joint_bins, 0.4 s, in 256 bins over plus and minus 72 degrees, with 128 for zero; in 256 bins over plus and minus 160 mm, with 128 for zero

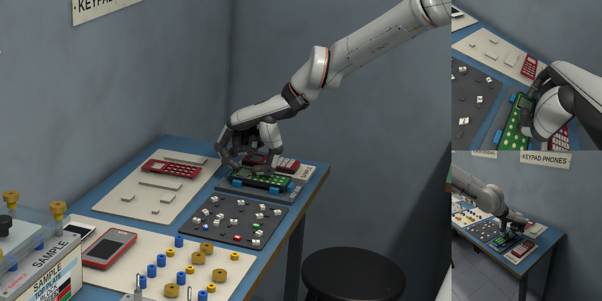R joints 17 13 114 40 27 -64, 649 -87 29, 3 10 -99, 100 5 3, 12, tips 24 43 155, 25 91 156, 9 63 91, -14 60 81, -31 59 74. Torso joints 425. Base. Camera 42 1292 705, 40 -83 -38, -89 -45 5

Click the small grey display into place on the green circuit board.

128 128 128 128 128 127 0 128 128 128 128 128 128 128 128 128 128 128 128 128 128 128 128 128 128 128
